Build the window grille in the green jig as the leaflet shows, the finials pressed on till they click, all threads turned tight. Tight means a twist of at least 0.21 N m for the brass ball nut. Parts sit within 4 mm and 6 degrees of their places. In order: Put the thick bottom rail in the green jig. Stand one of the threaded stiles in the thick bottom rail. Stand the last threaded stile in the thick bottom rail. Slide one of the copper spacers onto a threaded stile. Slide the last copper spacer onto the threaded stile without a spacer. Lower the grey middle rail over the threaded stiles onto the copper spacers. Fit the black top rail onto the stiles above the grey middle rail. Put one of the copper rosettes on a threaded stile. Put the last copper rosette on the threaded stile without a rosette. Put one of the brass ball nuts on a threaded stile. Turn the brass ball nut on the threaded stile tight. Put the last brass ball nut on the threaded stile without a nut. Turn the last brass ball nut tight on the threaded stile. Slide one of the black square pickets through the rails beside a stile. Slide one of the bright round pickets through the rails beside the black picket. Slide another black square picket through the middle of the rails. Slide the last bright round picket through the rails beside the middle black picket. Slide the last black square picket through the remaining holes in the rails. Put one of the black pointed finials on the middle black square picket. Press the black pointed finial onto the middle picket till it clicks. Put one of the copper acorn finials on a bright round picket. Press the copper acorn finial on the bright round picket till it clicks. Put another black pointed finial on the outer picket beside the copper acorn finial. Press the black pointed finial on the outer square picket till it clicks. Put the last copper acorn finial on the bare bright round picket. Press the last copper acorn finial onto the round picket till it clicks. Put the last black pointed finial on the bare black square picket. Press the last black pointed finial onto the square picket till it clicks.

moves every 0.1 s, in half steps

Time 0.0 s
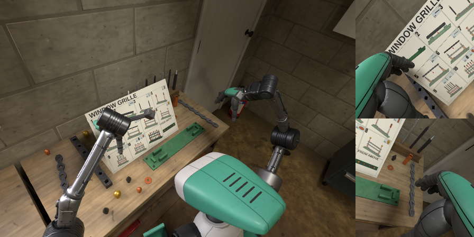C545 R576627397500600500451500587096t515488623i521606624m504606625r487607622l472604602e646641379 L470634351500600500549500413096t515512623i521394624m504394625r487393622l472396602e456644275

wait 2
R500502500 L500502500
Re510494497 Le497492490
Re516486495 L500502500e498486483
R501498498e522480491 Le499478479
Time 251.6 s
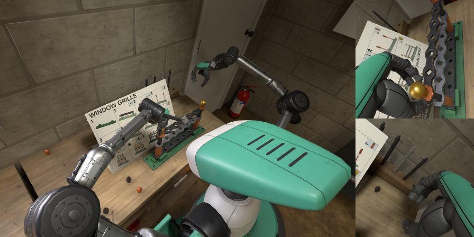C545 R552633450496600499427498569035t515522624i524572625m506572625r490540566l479539559e645611400 L510645375500600498488498401031t516476625i524430626m506429625r490458558l478459553e473587275

L501500498499394502500m500501501e578430516
L500500500499392502500e552466544
L502500501501390503500m500501500e530496570
L501500503501388503500e519518590
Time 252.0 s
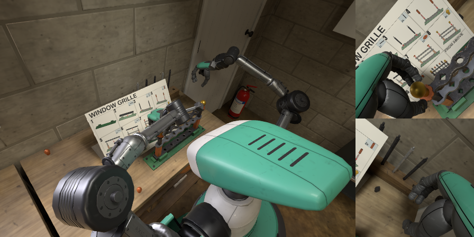C545 R552633450496600499427498569035t515522624i524572625m506572625r490540566l479539559e645611400 L510644375500600499561499421031t516476625i524430626m506430626r490458558l478459553e485578282

L501500503499388502500e513534603
L502500501497388501500r500501501l501500501e530530599
L502500501497388501500r500502503l500500502
L503502499499388502500r500502504l501502503
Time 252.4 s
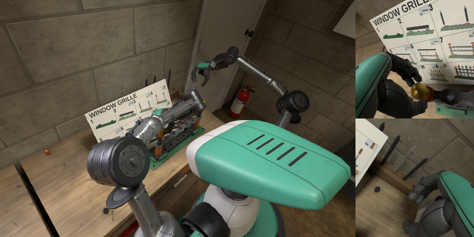C545 R552633450496600499427498569035t515522624i524572625m506572625r490540566l479539559e645611400 L509644375500600499599500489031t516476625i524431626m506431625r490459560l478459554e491583301

L503500499499388502500i499500500r500502503l501502503e535542581
L502502501497388501500r500500502l501501504e534542571
L499504502497390501500r500500502e560514550
L499500502499422502500r500500502l500500502e561494524
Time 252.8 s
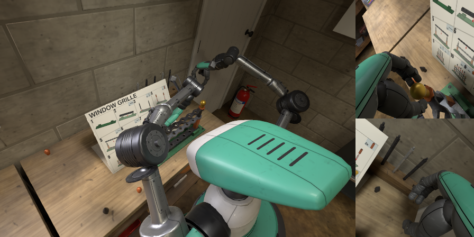C545 R552633450496600499427498569035t515522624i524572625m506572625r490540566l479539559e645611400 L510644376500600499577501564031t516476625i523430626m506431625r490460563l479461558e501588315

L501496498500466500500r500500502l500500501
L501498498l500500501
L498498499r500499501
L500500500500500500500r500499501
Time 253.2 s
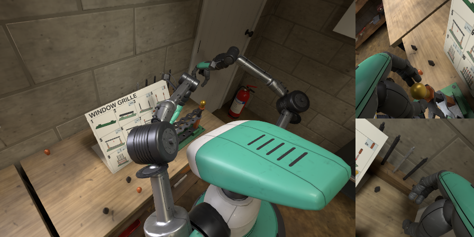C545 R552633450496600499427498569035t515522624i524572625m506572625r490540566l479539559e645611400 L510644376500600499566501575031t516476625i523430626m506431625r490460565l479461560e505588316

hold
L500500500500514500500t499495499i500504500m500504500
L501502498500554500500i500505500m500505500e457508488
L501502498501590498500t500498500i500502500m500502500e421522478
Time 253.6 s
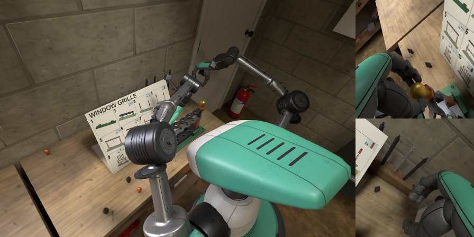C545 R552633450496600499427498569035t515522624i524572625m506572625r490540566l479539559e645611400 L510644376500600498577501564025t515473624i523433626m506433625r490460566l479461560e502588315

L500500500501608498500t501491498i500503499m500502499r500500499l500500499e430502458
L500498500501610498500t502482495i499508497m500506497r500500497l500500497e448480441
L503496499500610500500t502475491i499512496m499510495l501500497
L502496497501610498500r500500497
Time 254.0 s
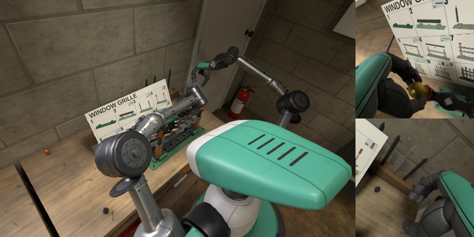C545 R552633450496600499427498569035t515522624i524572625m506572625r490540566l479539559e645611400 L510645376500600498600500491020t516470624i524435625m506434624r490460563l479461557e488588304

L499496497501612498500i498512497m500511496r500500497l501499498
L498494496501610498500l500500498
L499494497501610498500t500479492r500500497l500500498
L498494499501610498500t500480493l500500498e429558433
